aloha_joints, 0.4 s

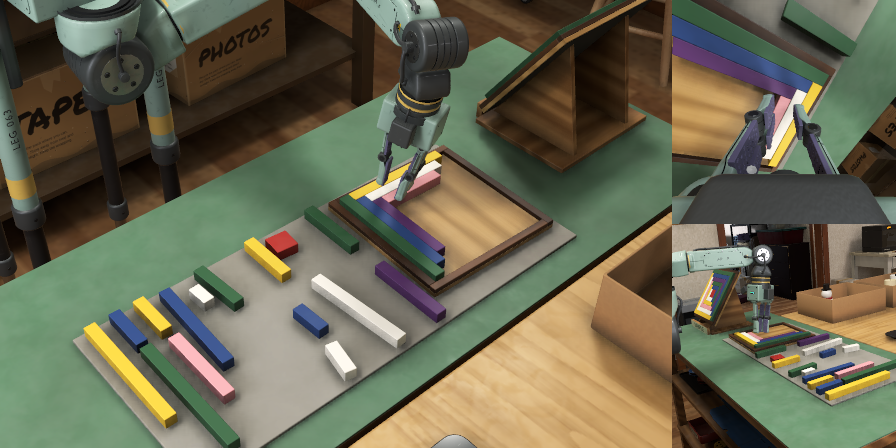R joints -81 109 88 99 -116 -98 50, 621 233 870, -18 -7 -98, -91 -36 19, 24. Torso joints 569. Base. Camera 1419 -580 1769, -57 50 -66, 66 75 0
[-1.419, 1.900, 1.532, 1.732, -2.025, -1.703, 0.866, 0.20, 0.569, 0.000, 0.000, 0.000]

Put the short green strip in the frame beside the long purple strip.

[-1.464, 1.903, 1.491, 1.849, -2.034, -1.620, 0.485, 0.20, 0.569, 0.000, 0.000, 0.000]
